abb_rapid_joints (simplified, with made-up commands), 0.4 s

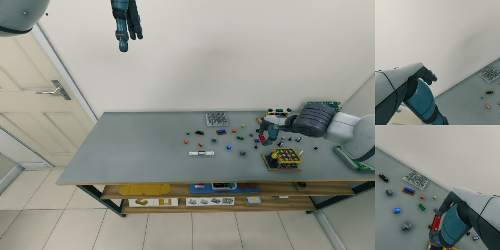R joints 73 80 -65 125 46 -61 59, 608 -382 145, 1 1 -100, 100 -8 1, 25, tips 21 26 153, 22 90 154, 9 55 79. L joints 111 42 -50 113 69 -111 57, 655 159 553, 0 0 -100, -100 0 0, 119, tips 21 14 152, 30 -130 154, 6 -130 154. Torso joints 496. Base. Camera 187 -2 647, 72 -1 -70, -2 -100 0
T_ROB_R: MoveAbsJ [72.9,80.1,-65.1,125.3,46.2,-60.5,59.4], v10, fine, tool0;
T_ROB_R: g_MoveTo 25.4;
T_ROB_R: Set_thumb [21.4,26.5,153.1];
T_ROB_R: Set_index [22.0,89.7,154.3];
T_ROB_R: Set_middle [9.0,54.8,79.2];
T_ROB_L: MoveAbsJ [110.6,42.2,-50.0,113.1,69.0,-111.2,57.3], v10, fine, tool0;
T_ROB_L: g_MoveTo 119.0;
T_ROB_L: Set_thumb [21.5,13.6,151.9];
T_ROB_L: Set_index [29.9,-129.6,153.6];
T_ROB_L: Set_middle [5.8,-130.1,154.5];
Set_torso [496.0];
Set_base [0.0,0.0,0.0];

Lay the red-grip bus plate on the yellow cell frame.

T_ROB_R: MoveAbsJ [70.0,90.6,-65.2,125.2,52.4,-49.0,50.8], v200, fine, tool0;
T_ROB_R: g_MoveTo 9.9;
T_ROB_R: Set_thumb [22.5,38.0,151.2];
T_ROB_R: Set_index [23.9,79.0,152.4];
T_ROB_R: Set_middle [9.0,54.8,79.1];
T_ROB_L: MoveAbsJ [110.6,42.2,-50.1,113.0,69.0,-111.2,57.2], v10, fine, tool0;
